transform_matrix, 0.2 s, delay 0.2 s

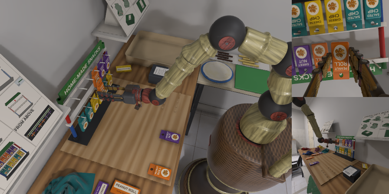R 780 22 1039, 98 0 -20, 2 100 8, 46. Base. Camera 401 652 1832, 16 -63 -76, -96 -28 2
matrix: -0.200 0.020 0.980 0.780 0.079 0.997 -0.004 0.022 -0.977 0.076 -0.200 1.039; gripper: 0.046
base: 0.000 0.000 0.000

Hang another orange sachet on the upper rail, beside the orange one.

matrix: -0.091 0.026 0.996 0.805 0.059 0.998 -0.021 0.018 -0.994 0.057 -0.092 1.045; gripper: 0.045
